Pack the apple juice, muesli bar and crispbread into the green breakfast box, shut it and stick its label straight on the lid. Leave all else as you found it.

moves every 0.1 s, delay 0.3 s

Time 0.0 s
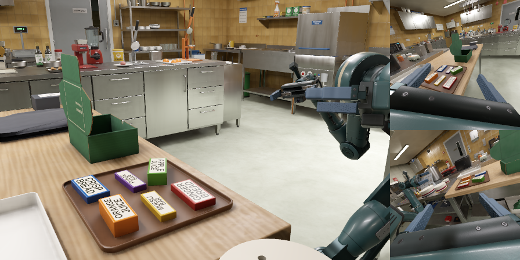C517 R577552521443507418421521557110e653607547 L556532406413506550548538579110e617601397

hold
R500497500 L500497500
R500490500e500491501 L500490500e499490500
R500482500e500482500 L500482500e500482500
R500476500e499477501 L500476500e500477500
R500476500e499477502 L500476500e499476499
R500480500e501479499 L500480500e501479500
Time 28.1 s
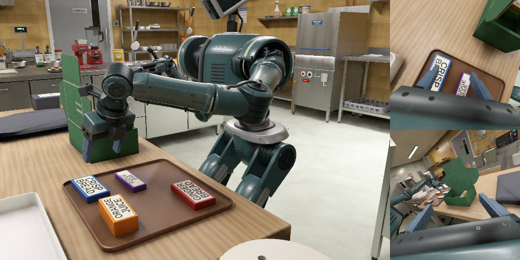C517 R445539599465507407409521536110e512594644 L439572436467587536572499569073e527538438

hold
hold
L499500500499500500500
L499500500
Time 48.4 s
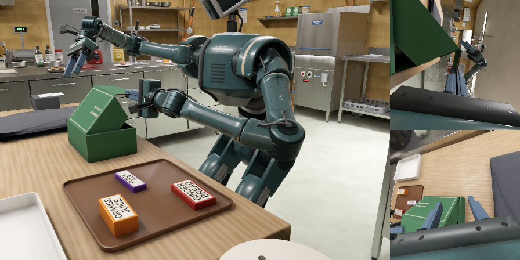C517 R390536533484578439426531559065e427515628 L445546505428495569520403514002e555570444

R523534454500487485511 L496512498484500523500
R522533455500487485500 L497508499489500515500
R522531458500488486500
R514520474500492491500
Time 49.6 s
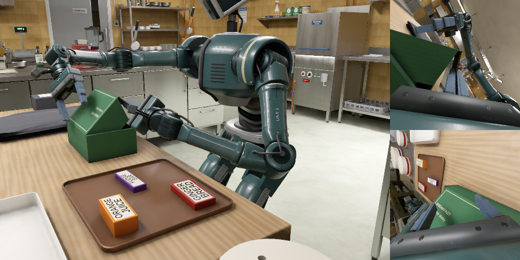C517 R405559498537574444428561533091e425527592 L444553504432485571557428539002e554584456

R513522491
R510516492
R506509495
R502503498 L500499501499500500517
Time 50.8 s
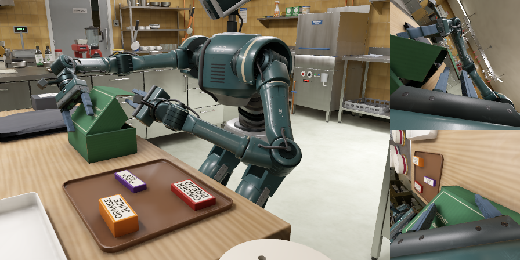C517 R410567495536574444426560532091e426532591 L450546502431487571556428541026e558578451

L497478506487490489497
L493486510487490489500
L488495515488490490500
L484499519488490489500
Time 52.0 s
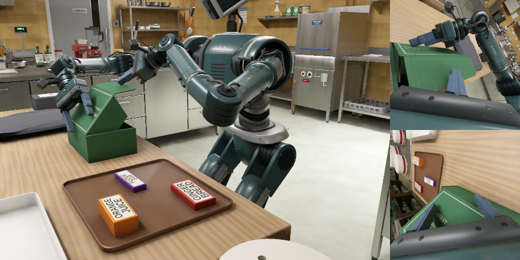C517 R410567495536574443426560532091e426531591 L435537520419554523494454588000e512541447

hold
R500500498502504497503 L498509498500501500500
R501499497503507495500 L496518496500502500500
R501499497503505496500 L497525497
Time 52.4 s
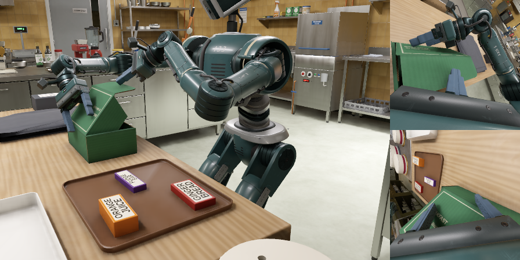C517 R410567495536574443426560532091e426532591 L436537520419554521493455589000e511540447

L499526499
L499526499
R501500500499499501493 L497526498
R502501502497495504500 L494525496500500500500
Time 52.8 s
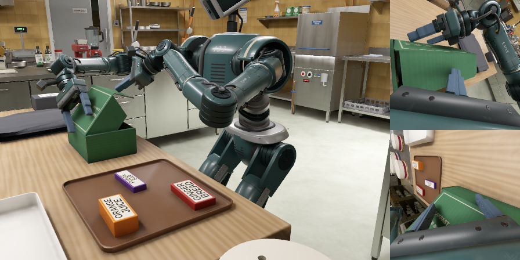C517 R410567494536574444432562538095e426531590 L434546519419554523495455589000e514546447

R503502504495490507489 L492525495
R503502505494488508500 L495524496e507509499
R503503505494488508495 L500523500
R501504505495489508500 L503521502
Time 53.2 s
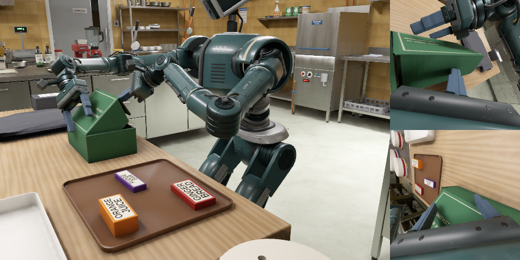C517 R410568494535575443425559531082e426532592 L433555518419554523495454589000e518552447

R502503505495490507500 L505518503
R501503504497493504500 L503512501
R500502502
hold
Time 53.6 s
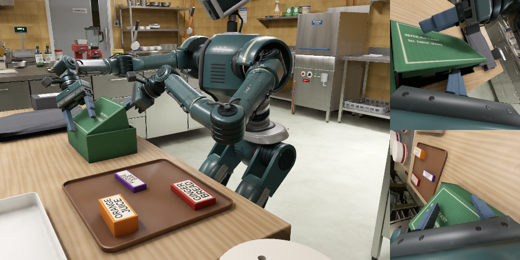C517 R411569496535574443415551514078e425533594 L434563519419554523495455589000e520556447

hold
hold
L508497505
L517491511499500498500
L514476510492502495500
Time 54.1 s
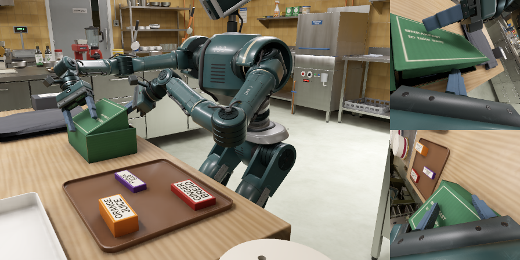C517 R411569497536574443414550511078e425534594 L434565519419554523495455589000e521557447

L504464503484505492500
L490465492479506489500
L478475484477507487500
L467490477478506487500
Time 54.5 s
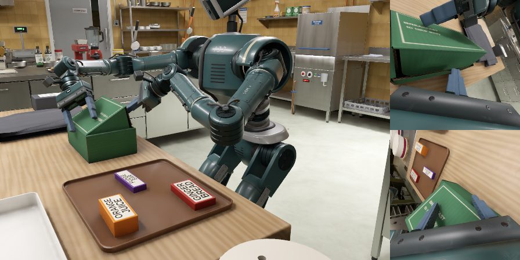C517 R411569497536574443414550511078e425534594 L439558522422559520495461592000e514549448

R498498502 L465503476480506489500
R490485510 L480515486488504493500e492489506
R481470521500501501500 L499524500
R477463531501503504500 L509528506
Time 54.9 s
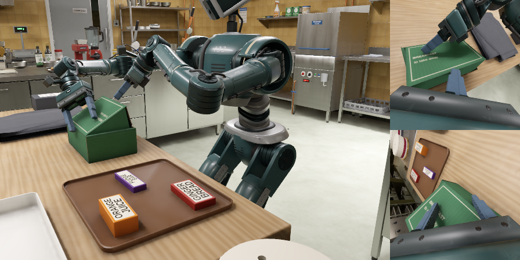C517 R411569497536574443414550511078e425534594 L429550515435576505499493600000e503533453

R476464538502506506500 L510530506
R475465544504509508500 L508527504
R476466549504511511500 L506524504500500500500
R479468552505513512500e505476548 L503518502
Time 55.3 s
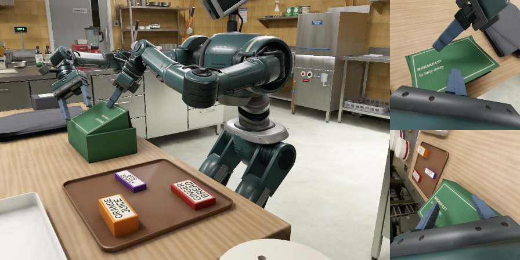C517 R404557507532576443413547515077e424526603 L428560514438579501502500600000e504537453

R484470554505514512496 L501512502
R495473557505514513500 L501507501
R508480557506514513490 L501501501
R523488554506513513500 L500490500
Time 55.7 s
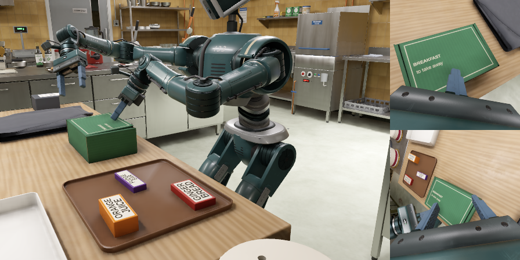C517 R395543527510583444411532532077e426517623 L430568515438579501502500600000e505541453

R535493551505513512494 L499480499
R541498548505512511500 L499474500
R540500544504511511500 L499473500
R526501527503507507500 L500482500
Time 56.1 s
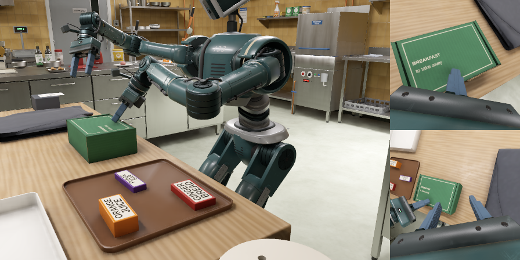C517 R400535550483586451415512551062e434514646 L430567516438579501502500600000e504539453

R511501510
hold
hold
L500500500
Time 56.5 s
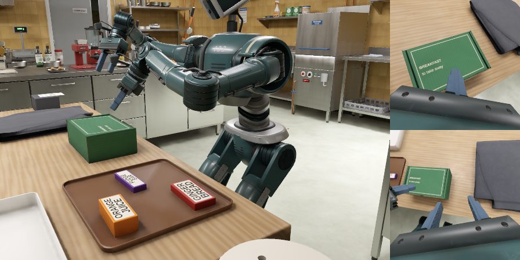C517 R413535565466584458422500563060e442516657 L430558516438579501502500600000e503535453

hold
hold
R479503504491507491497 L514493481500498499510
R459506509483514482493 L528485463500497498520
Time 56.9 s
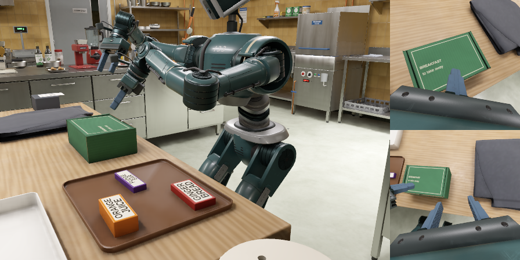C517 R414535565467585459422500562060e442516657 L430558516438579501502500600000e503535453

R449507512479518479500 L534481454500497497500
R449506511479518479496 L535482454500497497520
R448505511478518479500 L535482454500497497500
R447505512478518479497e498505498 L536481454500496497512
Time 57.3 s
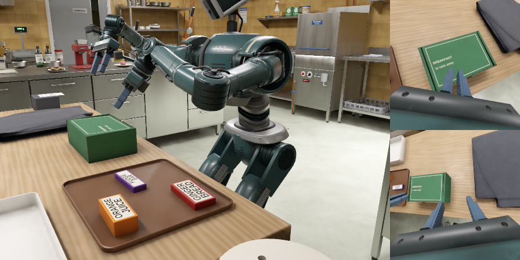C517 R400537568476581447435527571053e444519660 L439553503440580500498499600019e513534445

R449506512479518479500e496503495 L535481454500496497500
R449506511479518479496 L535482453499496497511
R449505510479518479500 L535483454500497497500
R448506511478518479496 L535481454500497497511e553488490
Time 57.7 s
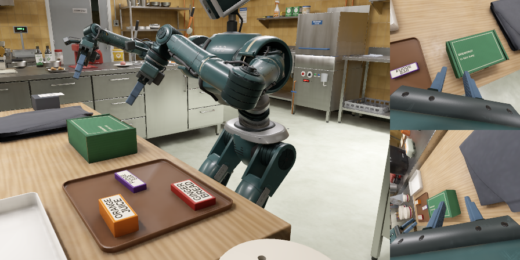C517 R378540573483568428469565569046e443522659 L454545484443582497493499600040e532530435

R448506512478518479500 L535481455500497497500e551489494
R450506512480517480500 L532482457500497498500
R468504507488511487500 L521490472500498498500
R488501502496505496500
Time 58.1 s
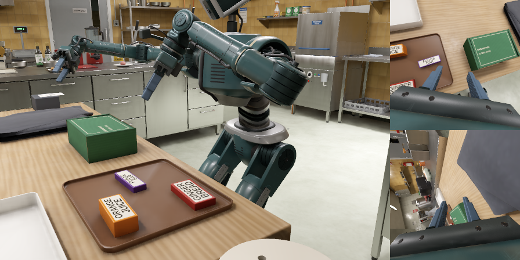C517 R357542578481548415508588548038e437525652 L469538465446584494489500599060e554526431

hold
hold
R501500499500500500500 L499500500
hold
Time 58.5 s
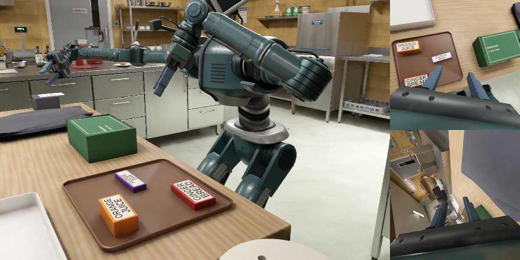C517 R349543581477541412522591536038e434527647 L474535458448585494488500599060e561526431

B502498496
B507494485
B513486470
B520478454
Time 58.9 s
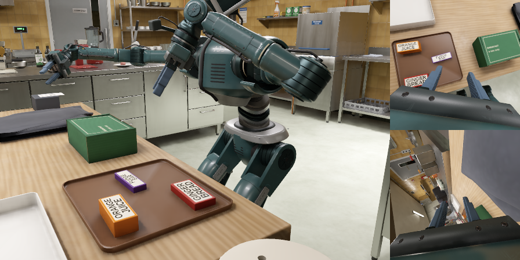C517 R349543581477541412522591536038e434527648 L473535458448585494488500599060e560526431

B526472442
B530468432
B531465427
B531465426
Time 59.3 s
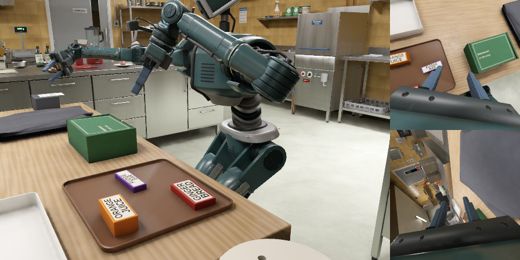C517 R342543607466541415526591533038e435527663 L451535471447585500500500600060e534526433

B529467431
B526471439
B521477451
B516483463
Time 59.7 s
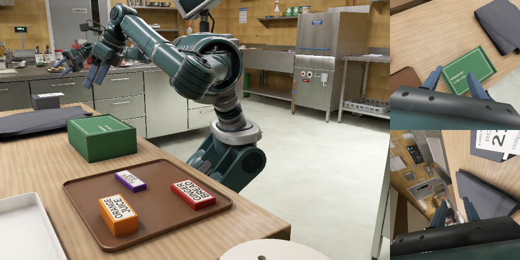C517 R337543655449541424533591527038e439527690 L415535499449585511521500598060e488526444

B509491479
hold
hold
hold
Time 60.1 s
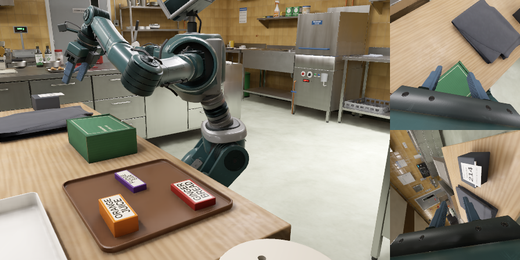C517 R339544681441541430536591523038e444527704 L398535517450585516532500595060e465526454

hold
hold
hold
hold
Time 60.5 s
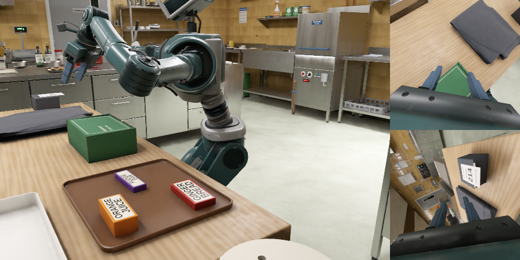C517 R339543680441541430535591523038e444527703 L399535516450585517531500595060e465526454

Re499504499
Re500508499
Re498512498
Re499511498
Re497512497
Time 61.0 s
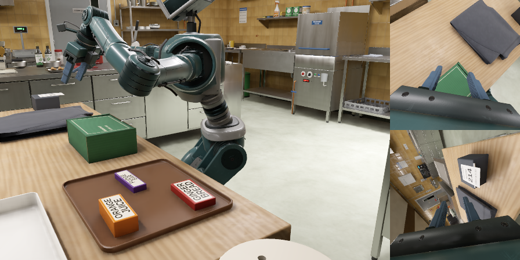C517 R339543680441541430535591523038e444529703 L399535516450585517531500595060e465526454

Re496511497
Re496513496
Re496512496
Re496513495
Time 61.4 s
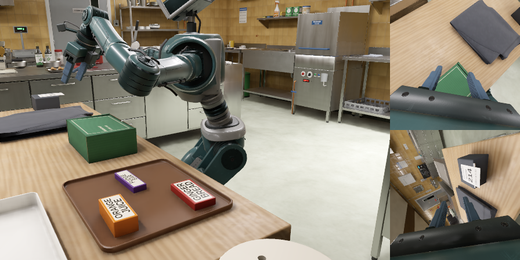C517 R339543680441541430536591523038e443534702 L399535516450585517531500595060e465525454

hold
hold
hold
R497520498
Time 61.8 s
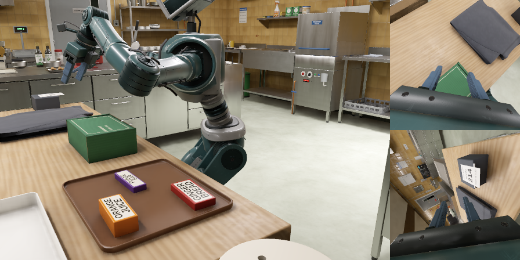C517 R339543680441541430536591523038e442538701 L399535516450585517531500595060e465526454

R493541496
R491552495
R491549495500501501500
R490543492
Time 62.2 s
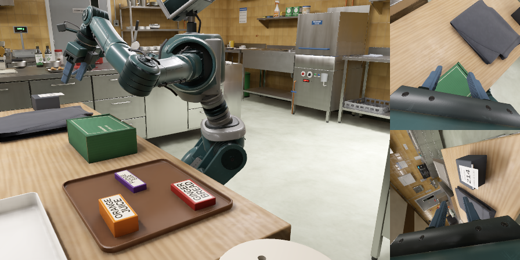C517 R338551679441541430536590523038e442541700 L399535516450585517531500595060e465526454

R488536489
R487522486
R487513485
R487507485
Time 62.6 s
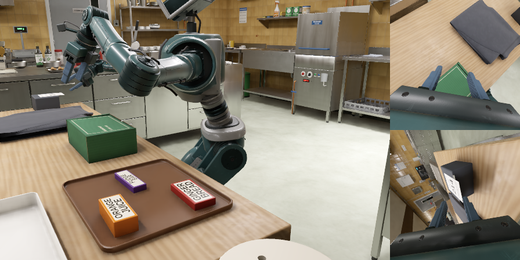C517 R333569676440540431535591523038e439548695 L399535516450585517531500595060e465526454

R487505486500500500490
R492503491
R497500497500500500480
R500497500
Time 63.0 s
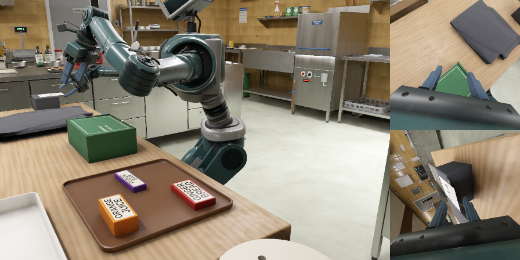C517 R328574670440541431535591523035e433549689 L399535516450585517531500595060e465526454

R500495500500500500481
hold
hold
hold
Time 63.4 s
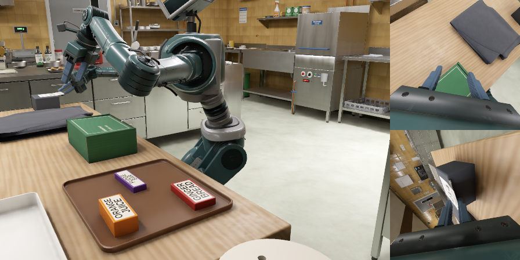C517 R327573669440541431535591523006e433549689 L399535516450585517531500595060e465526454

hold
hold
R499498499
R498493499
R497487498
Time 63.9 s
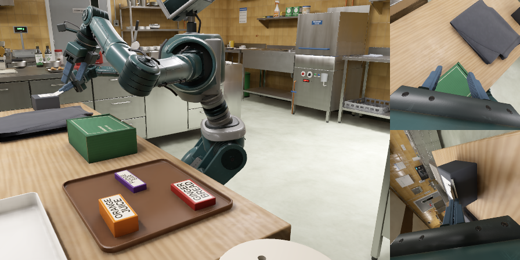C517 R327572669440540431535591523000e433549689 L399535516450585517531500595060e465526454

R496483497
R495484496500500500500
R495483496
R496481497
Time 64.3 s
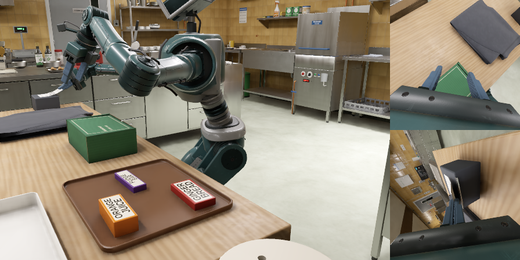C517 R326568668441541431535591523000e432547689 L399535516450585517531500595060e465526454

R498479499
R502473502
R508469505
R513464508
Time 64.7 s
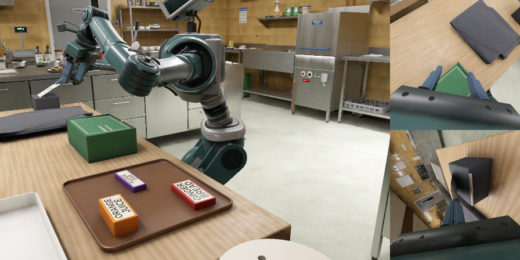C517 R324560667441541431535591523000e430543688 L399535516450585517531500595060e465526454

R515463507500501500500
R516474493500504500500e519500519
R517490475500507499500e525507521
R518499465500509499500e525507520
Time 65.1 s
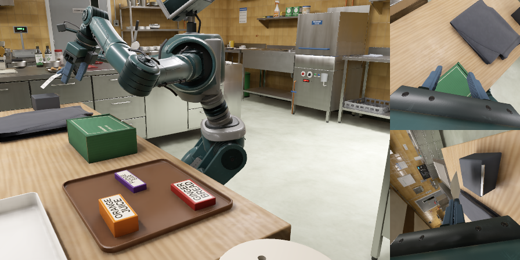C517 R329546670440541431535591523000e434538694 L399535516450585517531500595060e465526454

R521500457500511500500
R525499449500513500500
R527498444500514500500
R527497445500514500500
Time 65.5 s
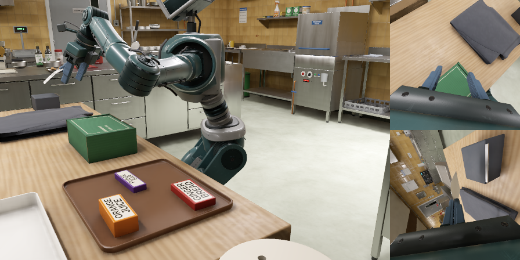C517 R336543657432541440538590519000e445540702 L399535516450585517531500595060e465526454

R527498446500514499500
R528498445499515499500
R520496460499512501500
R509497481
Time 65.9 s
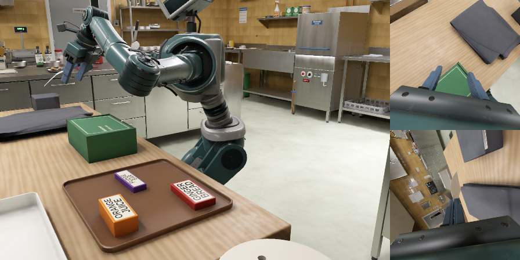C517 R347542634421542454541590511000e447538704 L399535516450585517531500595060e465526454

hold
hold
hold
B498502502
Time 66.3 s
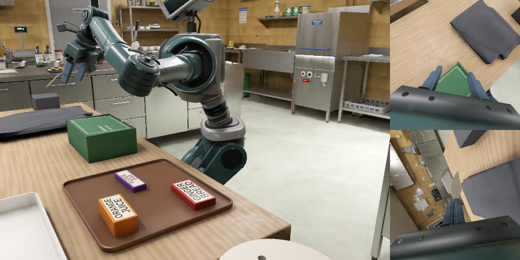C517 R353541623417541463542591506000e442540700 L399535516450585517531500595060e465526454

B493506508
B486511515
B478517523
B471522529
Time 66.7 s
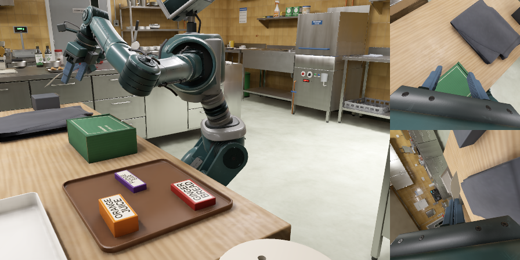C517 R353542621417541462542591506000e442540699 L400535515450585516531500595060e467526453

B466526535
B461530541
B457532544
B454534547
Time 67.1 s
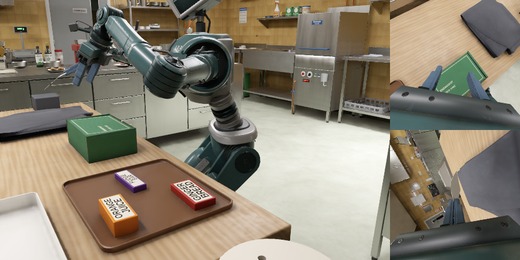C517 R362542601421541455541591510000e445540686 L418535499449585512523500597060e490526442

B452535549
B452535550
B453535549
B455533546
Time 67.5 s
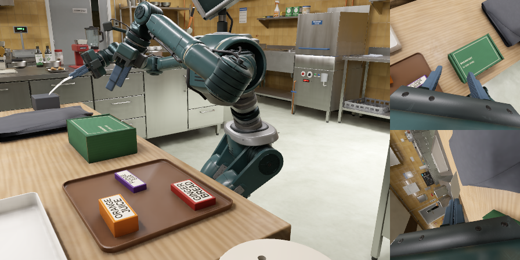C517 R381541569427541445539591515000e452540665 L450535475447585505510500600060e529526430

B458531543
B462529539
B468525533
B475520527
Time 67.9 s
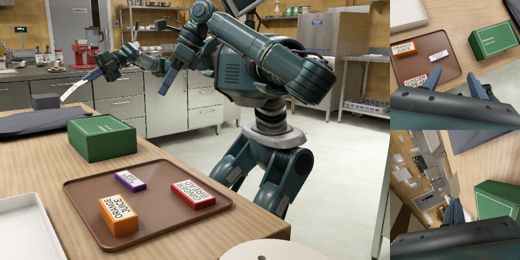C517 R405541540435541435537591520000e461540645 L486535457447585498496500600060e570526422

B481514520
B488509513
hold
hold
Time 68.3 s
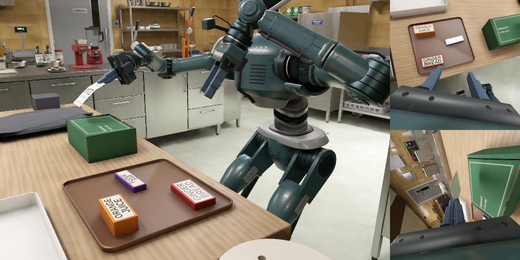C517 R421541524441541430535591523000e468540633 L509535448447585494488500599060e595526420

hold
hold
hold
hold
